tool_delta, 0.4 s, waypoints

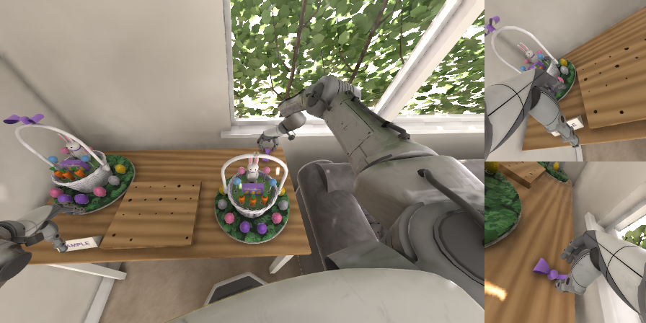R 145 656 668, 0 100 0, -97 0 25, 46, tips 14 20 134, 25 82 135, 7 81 135, -11 44 71. L -542 536 184, 0 100 0, 30 0 -96, 104, tips 9 10 133, 25 -112 135, 6 -113 135, -11 -113 131. Base. Head -17 49. Camera 720, 0 75 66, 100 0 0

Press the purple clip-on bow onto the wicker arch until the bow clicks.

R502499530500500500485t502509500i500491500m500491500r500500500 L500500500 B500500500 E501500
